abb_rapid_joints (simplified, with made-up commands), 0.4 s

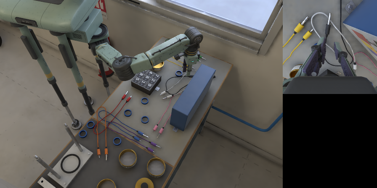R joints 48 108 -79 87 106 -101 16, 766 -16 965, 3 -2 -100, 45 -89 3, 21. Torso joints 590. Base. Camera 808 -895 1963, -20 54 -82, 95 31 -3
MoveAbsJ [47.6,108.2,-78.7,87.3,105.9,-101.3,16.0], v10, fine, tool0;
g_MoveTo 21.3;
Set_torso [589.9];
Set_base [0.0,0.0,0.0];

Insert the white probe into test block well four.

MoveAbsJ [49.4,110.6,-79.4,87.9,108.3,-102.0,38.5], v60, fine, tool0;
Set_torso [591.0];
Set_base [-0.2,0.0,0.0];
